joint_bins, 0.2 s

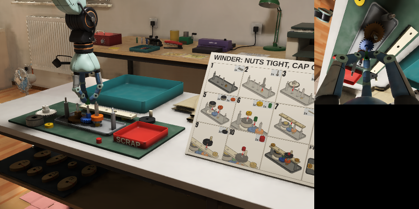R joints 0 33 101 0 39 0, 490 0 104, -1 0 -100, 100 0 -1, 10, tips 0 -13 146, 11 6 146, -12 7 146. Torso joints 276. Base. Camera -369 -826 460, 80 52 -31, 54 -84 -1

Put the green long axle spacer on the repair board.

127 126 131 128 127 129 0 128 128 128 128 128 128 128 128 128 128 128 128 128
